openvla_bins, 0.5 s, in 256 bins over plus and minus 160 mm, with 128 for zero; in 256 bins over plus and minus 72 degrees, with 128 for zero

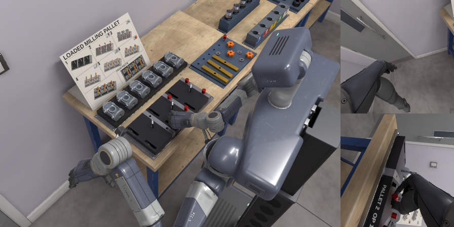R 16 19 1441, -30 -29 91, -94 26 -23, 6, tips 15 30 124, 16 58 125, 7 43 71, -10 40 63, -21 39 57. L -242 216 1000, 4 69 72, 97 15 -20, 96, tips 15 12 123, 21 -106 124, 4 -106 125, -13 -107 122, -28 -104 102. Base. Camera 1215, 3 -59 -81

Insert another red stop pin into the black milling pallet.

130 104 94 127 129 128 0 128 129 128 128 127 129 128 128 125 128 128 124 128 128 125 128 128 128 128 128 128 255 128 128 128 128 128 128 128 128 128 128 128 128 128 128 128 128 128 128
